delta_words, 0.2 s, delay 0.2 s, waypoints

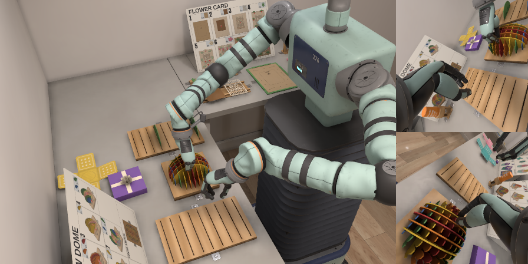R -62 887 832, -7 98 19, 20 20 -96, 0, tips 12 33 105, 14 46 106, 5 37 56. L 24 802 645, 0 100 0, 99 0 -16, 13, tips 13 -26 104, 18 -52 105, 3 -52 105. Base. Camera 972, -2 66 75, 100 4 0

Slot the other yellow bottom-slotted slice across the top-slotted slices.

R right 1 up 10 near 3 open 4t500493500i499508500m500500501 L right 0 tipaway 0 open 1t500500501i500500499m500501500 B501500500
